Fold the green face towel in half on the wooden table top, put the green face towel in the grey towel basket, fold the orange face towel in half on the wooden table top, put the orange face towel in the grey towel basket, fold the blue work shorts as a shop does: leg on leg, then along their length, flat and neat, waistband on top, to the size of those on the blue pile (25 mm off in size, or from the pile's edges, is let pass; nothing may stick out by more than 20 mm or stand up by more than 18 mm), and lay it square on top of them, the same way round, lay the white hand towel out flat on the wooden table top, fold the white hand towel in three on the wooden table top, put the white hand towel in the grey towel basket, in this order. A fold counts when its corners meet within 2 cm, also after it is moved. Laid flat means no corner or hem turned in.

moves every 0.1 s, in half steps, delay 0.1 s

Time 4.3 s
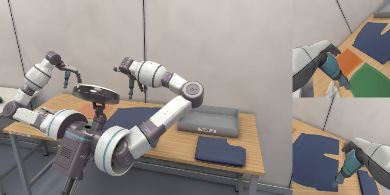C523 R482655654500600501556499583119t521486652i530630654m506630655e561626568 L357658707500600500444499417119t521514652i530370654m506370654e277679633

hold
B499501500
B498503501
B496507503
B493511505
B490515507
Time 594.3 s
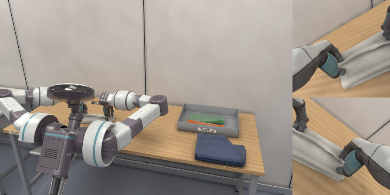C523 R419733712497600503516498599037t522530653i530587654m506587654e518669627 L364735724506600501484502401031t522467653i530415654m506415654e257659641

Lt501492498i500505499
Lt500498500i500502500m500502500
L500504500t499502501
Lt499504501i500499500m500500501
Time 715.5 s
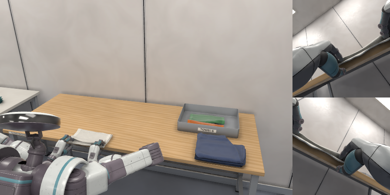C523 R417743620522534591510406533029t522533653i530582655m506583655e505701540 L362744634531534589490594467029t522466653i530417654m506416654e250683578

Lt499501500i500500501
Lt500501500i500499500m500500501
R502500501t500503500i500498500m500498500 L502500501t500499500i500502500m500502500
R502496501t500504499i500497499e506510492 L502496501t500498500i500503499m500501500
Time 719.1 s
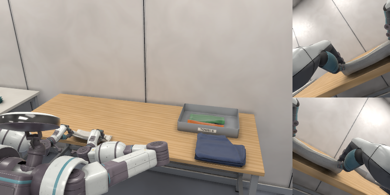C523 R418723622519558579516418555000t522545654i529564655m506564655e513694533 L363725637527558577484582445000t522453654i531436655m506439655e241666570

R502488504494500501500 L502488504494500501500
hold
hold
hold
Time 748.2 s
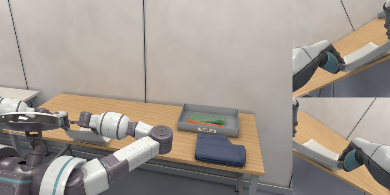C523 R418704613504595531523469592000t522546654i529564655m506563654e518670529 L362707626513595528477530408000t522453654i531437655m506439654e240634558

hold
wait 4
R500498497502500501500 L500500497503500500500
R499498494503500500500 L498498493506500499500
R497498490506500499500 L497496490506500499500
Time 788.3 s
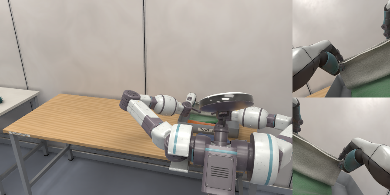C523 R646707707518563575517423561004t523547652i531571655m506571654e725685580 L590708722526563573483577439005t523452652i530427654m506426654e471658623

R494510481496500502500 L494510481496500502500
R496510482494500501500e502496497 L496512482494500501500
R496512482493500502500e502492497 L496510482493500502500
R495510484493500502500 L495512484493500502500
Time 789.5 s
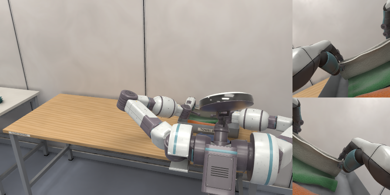C523 R643713698516571569519429568004t523547652i531571655m506571654e727686578 L588715713524570567481571432005t523452652i530427654m506426654e468657620

hold
R500500497499500502500 L500500497497500500500
R499502494497500500500 L498502493
R498504489496500502500 L497506490496500502500
R497506488494500501500 L497508488494500501500
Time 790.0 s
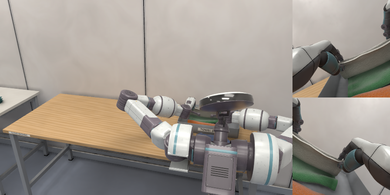C523 R643714697516572568519430569004t523547653i531571655m506571654e727686578 L588715712524571566481570431005t523452652i530427654m506426654e468656620

R497508488494500501500 L498508489494500501500
R495508489494500501500e499494502 L495510489494500501500
R497508490493500502500e504492498 L495510489493500502500
R497508490493500502500e500496500 L495510489493500502500
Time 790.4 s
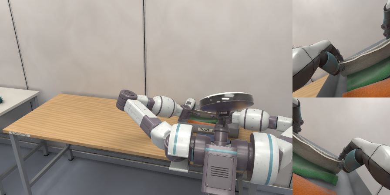C523 R642715695515574565520433572004t523547653i531571655m506571654e727686578 L587717710523574563480567428005t523452652i530427654m506426654e467656619

R498510489493500502500e501498498 L498510489493500502500
R498510489492500501500t501516495 L500510490493500502500
R497510490490500503500 L499510492490500503500
R496510492490500503500 L497510490490500503500
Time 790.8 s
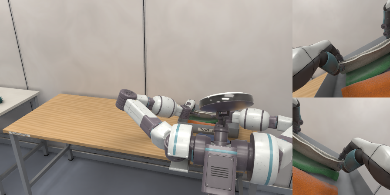C523 R642717692514578561521437575004t523547653i531571655m506571654e728685578 L586719708522578559479563425005t523452652i530427654m506426654e467655619

R496512492492500501500i499486495 L499510492493500502500
R498510493494500501500 L498510493493500502500
R499508494496500502500 L498508496
L500506497497500500500i499510497
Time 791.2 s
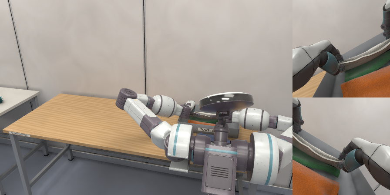C523 R641720691513581557522442578004t523547653i531571655m506571654e728685578 L586722706520581555478558422005t523453652i530427654m506427654e467653619

R500502497497500500500 L500504497497500500500
hold
Lt501487495
Lm500505498
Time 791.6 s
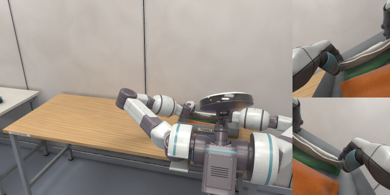C523 R641721690512582556522443579004t523547653i531571655m506571654e728685578 L586722705520582554478557421005t522453652i530428654m506427654e467653619

Lt501486495
L500502500
R500504497497500500500 L498504499497500500500
R498506493496500502500 L500506497494500501500
R498508493494500501500 L500508497493500502500
R499510492493500502500 L499510494493500502500
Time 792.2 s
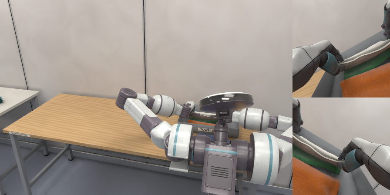C523 R640721689512583554523445580004t523547653i531571655m506571654e728685578 L586723705520583552478555420005t522453652i530428654m506427654e467652619

R499510492493500502500 L499510494494500501500
R499508492494500501500 L500508497494500501500
R498506493494500501500e499494502 L500508497496500502500
R498504496t500517494e499494502 L500506497496500502500
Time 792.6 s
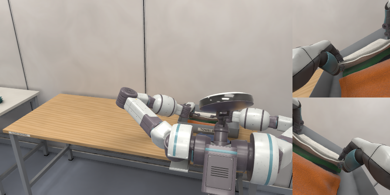C523 R640723688511586551523448582004t523546653i531571655m506571654e728685577 L585725704519586548477552417005t522453652i530428654m506427653e467651619

R500504497497500500500e500494500
L498502499
hold
R498500499
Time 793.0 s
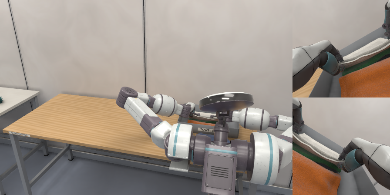C523 R640724687511586549523450583004t523546653i531571655m506570654e728684577 L585726704518586547477550417005t522453652i530428654m506427653e468651619

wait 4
Rt500515495i499488496
R500498500499500502500t500507498i499494498m500499500 L500498500497500500500
Rt499499500i499501499m500502501 Lt500490497i500507498m500503499
Rt499498500 Lt500499499i500501499m500499500
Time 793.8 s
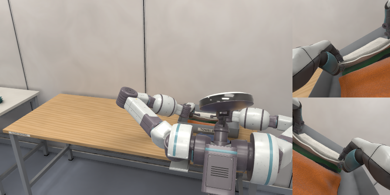C523 R640724687510587549524450583004t523546653i530571655m506571654e728684578 L585726704518587547477550416005t522453652i530428654m506427653e468651619

Rt499494500i500504499m500505500 Lt499506501i500496500m500497501
R500498500497500500500t499497500i500501499m500502500 L500498500i500497500
Rt499494500i500504500m500505500 L500498500499500502500t499509501i500494501m500495501
Rt499498500i500502500m500502500 L498498499497500500500t500506501i500497501m500498501
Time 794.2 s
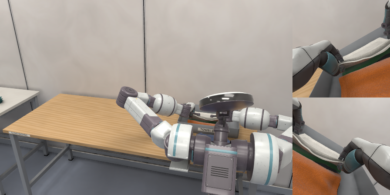C523 R640724687510587548524451584013t522541653i530574654m506575654e728684577 L585726704518587546477549416012t522458653i530425654m506425654e468650619

R498498496496500502500t500496500i500505500m500504500 L500498497494500501500t500506500i500495500m500495500
R499498494492500501500t500499500i500501500m500501500 L499496494493500502500t500501500i500499500m500499500
R499496494492500501500t500496500i500504500m500504500 L500494493493502502500t500503500i500496500m500496500
R498496493490500503500t500499500i500501500m500501500 L498496493492502501500t500501500i500499500m500499500
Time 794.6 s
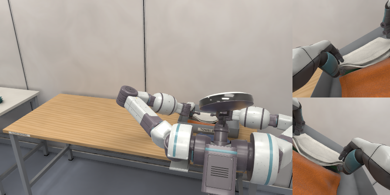C523 R640723686509589545524454585020t521538653i530578654m506578654e728683578 L585726703517589543476546415023t521464653i530421655m506421655e468648618

R498496493490500503500t500496500i500505500m500505500 L498498493492500501500t500504500i500496500m500496500
R499496494490500503500t500499500i500501500m500501500 L499496494493500502500t500501500i500499500m500499500
R499496494490500503500t500496500i500504500m500504500 L499496494492500504500t500503500i500496500m500496500
R499494494490500503500t500499500i500501500m500501500 L499498494490500503500t500501500i500499500m500499500
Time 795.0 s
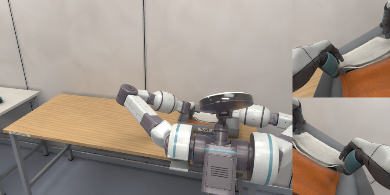C523 R639723685507592539525460588027t521535653i530581654m506582654e728682578 L585725701516591538475541412029t521467653i530418655m506418655e468645618

R498496493492500501500t500495500i500504500m500504500 L499496492492500501500t500504500i500496500m500496500
R498496493494500501500t501499500i500501500m500501500 L497496490493500502500t500501500i500499500m500499500
R498496493494500501500t501496500i500504500m500504500e499488502 L496496492t500504500i500496500m500496500
R499496492494500501500t500499500i500501500m500501500e504488498 L499496492494500501500t500501500i500499500m500499500
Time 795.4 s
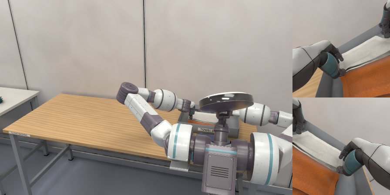C523 R639722683506594534525466590033t521531653i530584654m506585654e727680578 L584725699515593533475536410034t521469653i530415655m506415655e469642617

R499496492496500502500t500496500i500504500m500504500e501492498 L497496490494500501500t501504500i500496500m500496500
R499496492496500502500t500493500i500507500m500507500 L497494490493500502500t501506500i500494500m500494500
R498488493t500491500i500508500m500508500 L497488490t500508500i500493500m500492500
R497482490 L499482492t500506500
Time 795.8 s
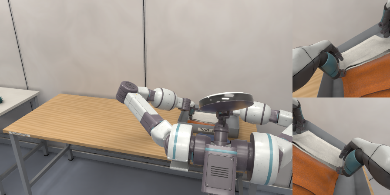C523 R638721681505595531526469591040t521528653i530588654m506589655e728679578 L583724697514595529474532409042t521473653i530411655m506411655e469640616

R497476490 L497478490
R497476490501500498500t500499500 L497478490
L499484494
R498496499 L500494500
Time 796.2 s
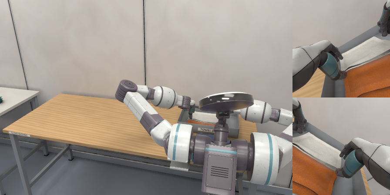C523 R638717679505595531526469591052t521521653i530594654m506594655e728677577 L583720695514595529474532409052t521478653i530406655m506405655e468638614

hold
hold
R500492497t500499500i500502500m500502500 L498490496i500499500
R499480494499500502500 L498478493
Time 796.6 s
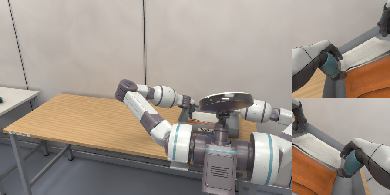C523 R638716679506595531526469591053t521521653i530594654m506594655e728676578 L583719696514595529474531409053t521478653i530406655m506405655e468637614

R500464490t500496500i500505500m500505500e502476497 L494464491499500502500t500504500i500496500m500497500
R498456486497500500500t500499500i500501500m500501500e502470497 L494456488497500500500t500501500i500499500m500499500
R499452484497500500500t500496500i500504500m500503500e500470497 L492452484497500500500t500504500i500496500m500496500
R499454482496500502500t500499500i500501500m500501500e501476496 L492452484497500500500t500501500i500499500m500499500
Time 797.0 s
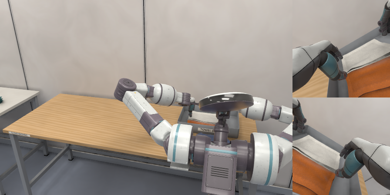C523 R638710677505595530526470592059t521519653i530598654m506598655e728673577 L582713694513595528474531408057t521481653i530403655m506403655e466634611

R499458482t500495500i500504500m500504500e506476492 L490456483496500502500t500504500i500496500m500496500
R500460480497500500500t500499500i500501500m500501500 L490456483496500502500t500501500i500499500m500500499
R501460478497500500500t500496500i500504500m500504500 L490458480497500500500t500504500i500496500m500496500
R499460477497500500500t500499500i500501500m500501500 L488460479t500501500i500499500m500499500
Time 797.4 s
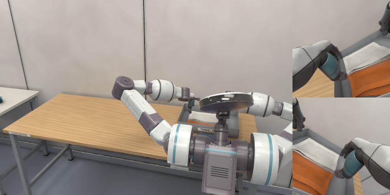C523 R637701673504596528526472592064t521516653i530600654m506600655e729668576 L580703690512596526474528408062t521483653i530401655m506400655e463629606

R500462476t500495500i500504500m500504500 L488462476497500500500t500504500i500496500m500496500
R502462474498500499500t500499500i500501500m500501500 L488462476t500501500i500499500m500499500
R503462472t500496500i500504500m500504500e508472486 L486462475t500504500i500496500m500496500
R502464470t500499500i500501500m500501500 L484462474t500501500i500499500m500499500
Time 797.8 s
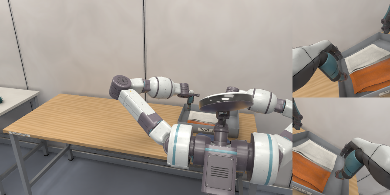C523 R637693668504596527526473593070t521513653i530603654m506603655e730664574 L578695685512596525474527407068t521486653i530398655m506398655e460626601

R502464467t501495500i500504500m500504500 L482464470t500505500i500496500m500496500
R503466465t501499500i500501500m500501500 L482466470t500502500i499499500m500499500
R504466464497500500500t500496500i500504500m500504500 L482466470t500505500i499496500m500496500
R506468462t500499500i500501500m500501500 L482466467499500502500t500501500i500499500m500499500
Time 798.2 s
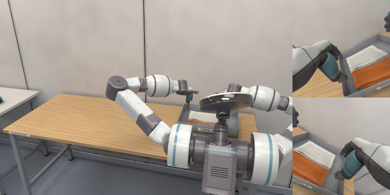C523 R638686661504596527526473593076t521510653i530606654m506606655e732659571 L574687679513596525474527407074t521489653i530395655m506395655e455625595

R504470461t500495500i500504500m500505500 L480468466t500504500i500496500m500495500
R505470459t500498500i500501500m500501500 L479470465t501502500i500498500m500498500
R506474462t500495500i500504500m500504500e511480478 L479474467t501505500i500495500m500495500
R505476466t500499500i500502500m500501500e510480480 L483478473t500502500i500498500m500499500
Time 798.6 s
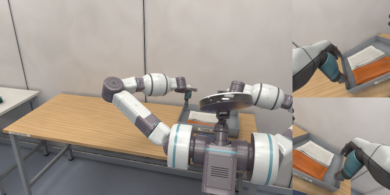C523 R639679653504596526526474593083t521507653i530609654m506610655e734657567 L570681672512596524474527407081t521492653i530391655m506391655e450625589

R502482474t500495500i500505500m500505500 L488484479497500500500t500505500i500496500m500496500
R503488482t500493500i500507500m500507500 L491488486t500507500i500494500m500494500
R503496490t500490500i500510500m500510500 L495494494t500510500i500490500m500490500
Rt500490500i500509500m500510500 L500498497t500511500i500489500m500489500
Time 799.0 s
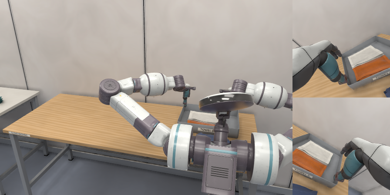C523 R640675647504596526526474593092t521502654i530614655m506614655e736654564 L567677667512596524474526407090t521497653i530387655m506387655e446626585

Ri500506500
L500500500
hold
hold
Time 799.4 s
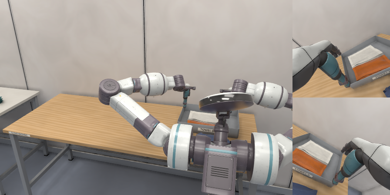C523 R640675647504596526526474593112t521492653i530624655m505624655e736654563 L567676667512596523474526407112t521508653i530376655m505376655e446626584

hold
hold
hold
hold
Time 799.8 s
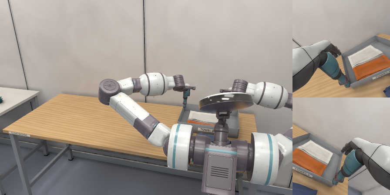C523 R640675647504596526526474593112t521492653i530624655m505624655e736654563 L567676667512596523474526407112t521508653i530376655m505376655e446626584

hold
hold
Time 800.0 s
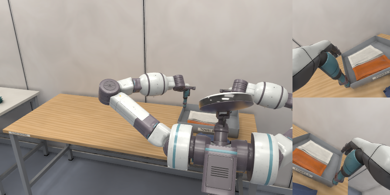C523 R640675647504596526526474593112t521492653i530624655m505624655e736654563 L567676667512596523474526407112t521508653i530376655m505376655e446626584

hold
hold
hold
hold
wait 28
done
